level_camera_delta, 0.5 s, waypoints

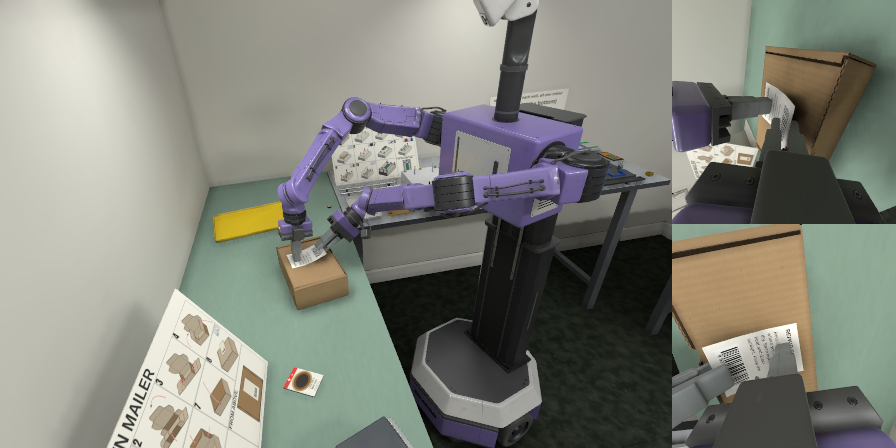R -172 667 938, -8 99 -10, -93 -11 -34, 0. L -94 656 966, -77 57 -29, 54 82 20, 12. Base. Camera 1555, -4 51 86, 100 7 0

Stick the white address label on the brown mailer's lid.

R501505501500500499500 L528482488502500495500 B500500500
